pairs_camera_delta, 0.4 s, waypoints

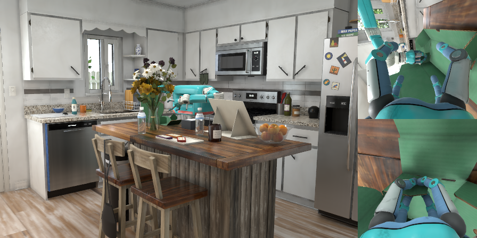R -287 -15 3125, -17 99 -1, 99 17 -2, 3, tips 0 -8 123, 7 0 122, 0 8 123, -7 0 123. L -62 -125 3021, -60 26 75, 67 67 31, 97, tips 0 56 123, 56 0 123, 0 -55 123, -55 0 123. Base. Camera 1340, 0 -99 -12

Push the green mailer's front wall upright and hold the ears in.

R: position x=+0 y=+6 z=+0 rotation rx=+0.5 ry=+0.0 rz=-0.3 grip=-2 thumb thumb_x=+0 thumb_y=+12 thumb_z=-6 index index_x=-14 index_y=+0 index_z=-9 middle middle_x=-2 middle_y=-16 middle_z=-10 ring ring_x=+14 ring_y=-1 ring_z=-8 | L: position x=-2 y=+39 z=+6 rotation rx=+9.3 ry=-1.9 rz=+9.8 grip=+1 thumb thumb_x=+0 thumb_y=+0 thumb_z=+0 index index_x=+0 index_y=+0 index_z=+1 middle middle_x=+0 middle_y=+0 middle_z=+0 ring ring_x=+0 ring_y=+0 ring_z=+0
